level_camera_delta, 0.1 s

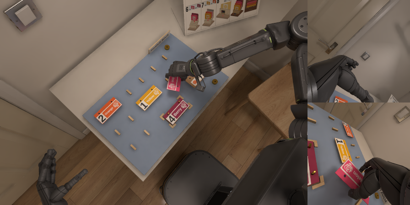R 114 789 388, 3 99 15, -98 0 18, 32, tips 13 9 105, 13 70 105, 5 36 58, -8 35 51, -18 34 47. L -196 528 28, 46 -1 89, 89 -1 -46, 81, tips 13 10 103, 18 -89 104, 3 -89 105, -11 -90 102, -24 -88 86. Camera 868, 3 94 33, 100 -3 0

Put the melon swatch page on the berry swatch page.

R501497490500475500485t501504500i501496500m500500500r500500500l500500500 L500500500500500500500
